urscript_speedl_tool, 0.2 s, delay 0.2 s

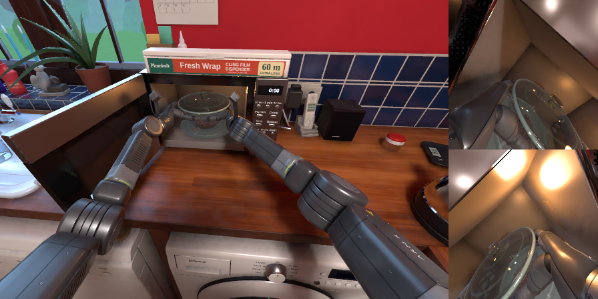R -39 341 697, -80 23 56, 57 -1 82, 96, tips 15 -24 116, 20 125 111, 3 121 117, -13 115 116, -27 110 98. L -127 340 701, 84 23 50, 51 1 -86, 96, tips 15 23 116, 19 -124 112, 3 -120 117, -13 -116 116, -28 -111 98. Base. Head 0 34. Camera 1388, 0 61 80, 100 0 0

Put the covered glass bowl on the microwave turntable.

speedl(in_tool([-0.013, -0.002, -0.008, -0.07, -0.02, 0.01]), a=5) # right
rq_move(0) # right
set_thumb([0.000, 0.000, 0.000]) # right
set_index([0.000, 0.000, 0.000]) # right
set_middle([0.000, 0.000, 0.000]) # right
set_ring([0.000, 0.000, 0.000]) # right
set_little([0.000, 0.000, 0.000]) # right
speedl(in_tool([-0.014, 0.002, -0.009, 0.06, -0.05, -0.04]), a=5) # left
rq_move(0) # left
set_thumb([0.000, 0.000, 0.000]) # left
set_index([0.000, 0.000, 0.000]) # left
set_middle([0.000, 0.000, 0.000]) # left
set_ring([0.000, 0.000, 0.000]) # left
set_little([0.000, 0.000, 0.000]) # left
set_base([0.000, 0.000, 0.00])
set_head([0.00, 0.00])
